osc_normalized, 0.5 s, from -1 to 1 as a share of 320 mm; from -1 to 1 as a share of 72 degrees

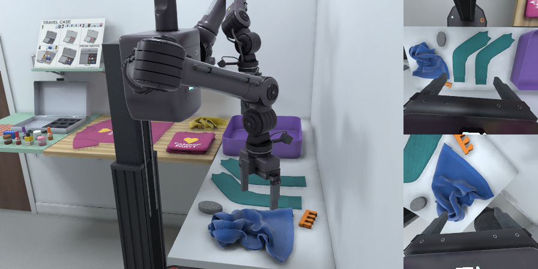R 390 -257 161, 0 0 -100, 75 -66 0, 110. L 299 73 313, 0 0 -100, 0 100 0, 110. Base. Camera 527 -1130 645, -30 90 -33, 95 30 -4

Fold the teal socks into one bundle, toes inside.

[0.000, 0.000, 0.000, 0.000, 0.000, 0.000, -1.00, 0.000, 0.000, 0.000, 0.000, 0.000, 0.000, -1.00, -0.061, -0.052, 0.121]
